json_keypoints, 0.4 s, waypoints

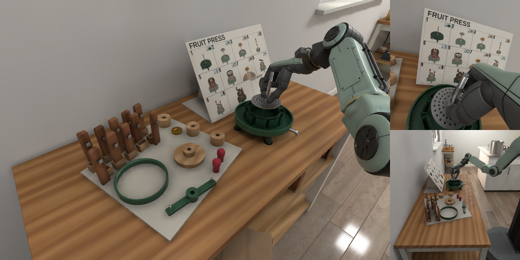R 579 -392 138, 14 30 -94, 91 -41 1, 11, tips 21 36 149, 21 79 150, 8 54 76, -13 52 67. Base. Camera 231 245 518, 60 -51 -61, -66 -75 -1
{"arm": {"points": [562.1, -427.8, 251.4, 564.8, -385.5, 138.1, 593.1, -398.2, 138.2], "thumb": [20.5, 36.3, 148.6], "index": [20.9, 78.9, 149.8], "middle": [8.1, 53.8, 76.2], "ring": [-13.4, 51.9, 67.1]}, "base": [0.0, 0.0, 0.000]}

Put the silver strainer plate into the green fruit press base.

{"arm": {"points": [560.5, -427.3, 193.6, 568.6, -387.8, 80.1, 586.9, -396.0, 80.3], "thumb": [22.5, 54.3, 143.5], "index": [22.6, 61.0, 144.8], "middle": [8.1, 53.8, 76.1], "ring": [-13.4, 52.0, 67.0]}, "base": [-0.1, 0.0, 0.000]}
